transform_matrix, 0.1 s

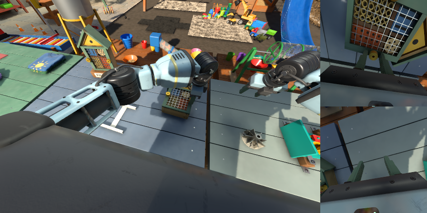R 635 -312 138, 35 -3 -94, -6 -100 1, 59. L 572 -53 78, 0 -1 -100, 100 1 0, 34. Base. Head 15 56. Camera 185 19 532, 54 15 -83, 26 -97 0
right matrix: 0.936 -0.058 0.346 0.635 -0.052 -0.998 -0.027 -0.312 0.347 0.008 -0.938 0.138; gripper: 0.059
left matrix: -0.008 1.000 -0.005 0.572 1.000 0.008 -0.009 -0.053 -0.009 -0.005 -1.000 0.078; gripper: 0.034
base: 0.000 0.000 0.000
head: 0.265 0.978

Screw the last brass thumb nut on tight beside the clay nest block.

left matrix: -0.292 0.956 -0.001 0.572 0.956 0.292 -0.009 -0.053 -0.009 -0.004 -1.000 0.078
head: 0.265 0.977
